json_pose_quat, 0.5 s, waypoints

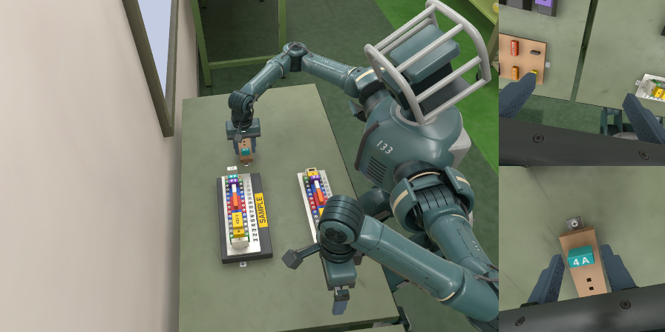R 472 -235 38, 0 0 -100, 100 0 0, 47. L 337 401 279, 0 -1 -100, -1 -100 1, 110. Base. Camera 481 772 1028, -1 -68 -73, -99 9 -7
{"right": {"position": [0.472, -0.235, 0.038], "rotation": [0.003, 0.707, 0.708, 0.000], "gripper": 0.047}, "left": {"position": [0.337, 0.401, 0.279], "rotation": [0.005, 1.000, -0.004, -0.001], "gripper": 0.110}, "base": [0.000, 0.000, 0.000]}

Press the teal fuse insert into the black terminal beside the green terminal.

{"right": {"gripper": 0.017}, "left": {"position": [0.338, 0.401, 0.279]}}
